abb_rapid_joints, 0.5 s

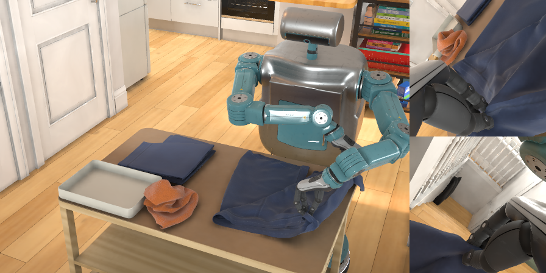R joints 94 -9 -86 91 70 -56 17, 368 233 892, 1 8 -100, 8 99 8, 0, tips 15 36 125, 23 50 126, 4 51 125. L joints 90 28 -66 57 103 -77 -67, 640 154 886, 9 -2 -100, 0 100 -2, 1, tips 15 -36 126, 22 -52 126, 4 -51 126. Torso joints 202. Base. Camera 1934 425 1829, -80 -38 -47, -43 90 0
T_ROB_R: MoveAbsJ [94.0,-9.0,-85.9,91.2,69.6,-55.7,17.3], vmax, fine, tool0;
T_ROB_R: g_MoveTo 0.0;
T_ROB_R: Set_thumb [14.9,36.0,125.3];
T_ROB_R: Set_index [22.7,49.8,125.6];
T_ROB_R: Set_middle [4.4,51.2,125.3];
T_ROB_L: MoveAbsJ [90.0,27.8,-66.0,57.5,102.8,-77.4,-67.0], vmax, fine, tool0;
T_ROB_L: g_MoveTo 0.7;
T_ROB_L: Set_thumb [15.3,-35.6,125.7];
T_ROB_L: Set_index [21.8,-51.8,126.1];
T_ROB_L: Set_middle [4.2,-50.9,126.4];
Set_torso [202.3];
Set_base [0.0,0.0,0.0];

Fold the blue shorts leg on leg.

T_ROB_R: MoveAbsJ [101.8,-8.8,-86.8,90.7,74.8,-48.0,19.4], vmax, fine, tool0;
T_ROB_R: g_MoveTo 0.4;
T_ROB_R: Set_thumb [16.7,53.8,119.3];
T_ROB_R: Set_index [20.3,39.2,121.6];
T_ROB_R: Set_middle [4.7,46.5,123.0];
T_ROB_L: MoveAbsJ [92.8,29.9,-64.2,56.9,104.6,-80.5,-68.7], vmax, fine, tool0;
T_ROB_L: g_MoveTo 0.0;
T_ROB_L: Set_thumb [16.2,-53.6,119.7];
T_ROB_L: Set_index [20.1,-41.8,122.2];
T_ROB_L: Set_middle [4.6,-44.2,123.4];
Set_base [-0.1,0.0,0.0];
